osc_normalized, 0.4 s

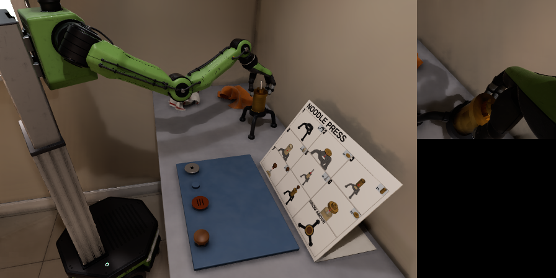R 703 -347 183, -4 -13 -99, 96 -28 0, 59, tips 14 9 125, 21 83 126, 3 83 126, -12 78 122. Base. Camera -132 -1071 701, 50 65 -58, 79 -61 0

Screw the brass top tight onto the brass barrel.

[-0.001, -0.012, 0.003, 0.194, -0.085, -0.335, 0.08, 0.010, 0.000, 0.000, 0.000, 0.000, 0.000, 0.000, 0.000, 0.000, 0.000, 0.000, 0.000, 0.000, 0.000, 0.000]
